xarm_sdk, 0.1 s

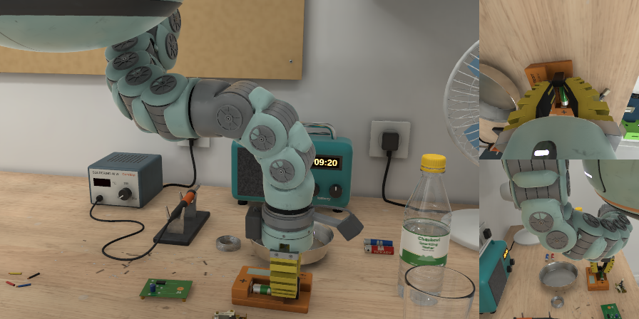R 103 -259 41, 14 1 -99, -99 0 -14, 14. Camera -524 -324 393, 94 20 -27, 21 -98 0
arm.set_servo_cartesian([103.4, -258.9, 40.7, -172.0, 0.6, -90.2])
arm.set_gripper_position(141)

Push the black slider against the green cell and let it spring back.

arm.set_servo_cartesian([103.2, -257.9, 38.7, -171.9, 0.7, -90.3])
arm.set_gripper_position(94)
